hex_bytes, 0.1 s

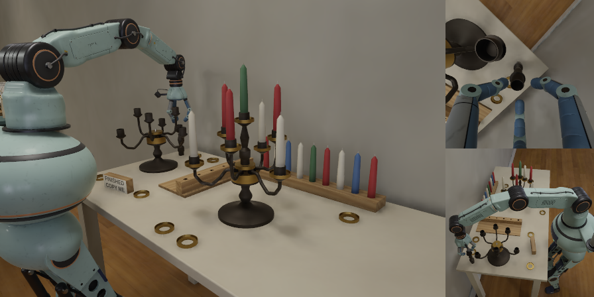R -214 279 1561, 1 100 0, 57 0 82, 44, tips 0 -30 147, 26 15 146, -26 15 147. Base. Camera 1172, -1 26 96, 100 3 0

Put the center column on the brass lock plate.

7F57FE835800800800AFF800800800800800800800800800800800800
